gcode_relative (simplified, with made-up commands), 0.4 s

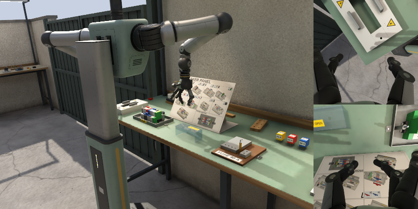R 371 -163 153, -2 0 -100, 7 100 0, 37, tips 0 -28 145, 23 103 129, 0 27 147, -23 101 131. L 241 478 131, 31 -9 -95, -67 -73 -15, 111, tips 0 65 145, 23 -103 129, 0 -64 147, -23 -103 129. Base. Camera -753 -1122 603, 65 70 -29, 72 -69 -6

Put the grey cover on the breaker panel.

T1 G91 G1 X-0.3 Y0.0 Z0.1 A0.0 B0.0 C0.0 S37.2
T2 G91 G1 X75.8 Y-58.2 Z-2.8 A-7.5 B-9.1 C10.7 S126.1
T2 M100 (thumb) 0.0 5.1 -0.4
T2 M100 (middle) 0.0 -5.6 -0.5
